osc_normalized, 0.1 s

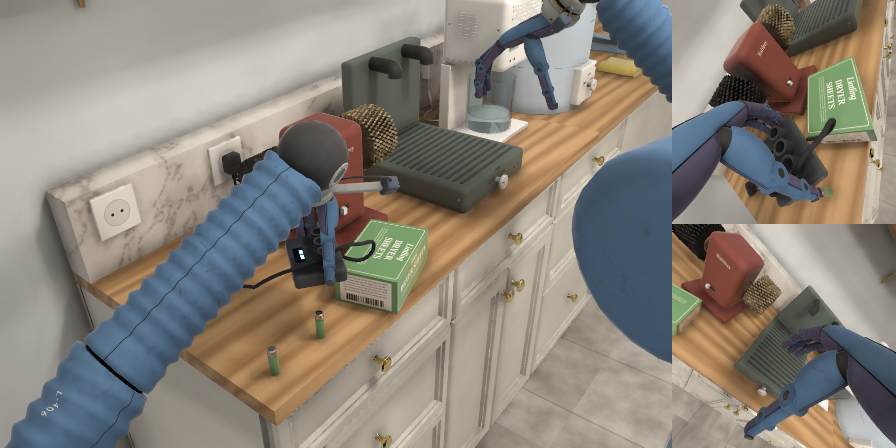R 545 -640 255, 0 0 -100, 100 0 0, 116, tips 15 -27 139, 23 111 142, 6 111 142, -11 112 137. L 627 -196 119, 0 0 -100, -78 63 0, 105, tips 15 15 142, 23 -105 142, 6 -105 142, -11 -105 137. Camera 90 355 636, 58 -63 -52, -76 -65 -5

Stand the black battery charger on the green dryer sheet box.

[-0.001, -0.002, -0.001, 0.000, 0.000, 0.000, -1.00, 0.000, 0.000, 0.000, 0.000, 0.000, 0.000, 0.000, 0.000, 0.000, 0.000, 0.000, 0.000, -0.010, -0.108, -0.003, -0.007, 0.001, 0.107, -0.55, 0.000, 0.000, 0.000, 0.000, 0.000, 0.000, 0.000, 0.000, 0.000, 0.000, 0.000, 0.000]
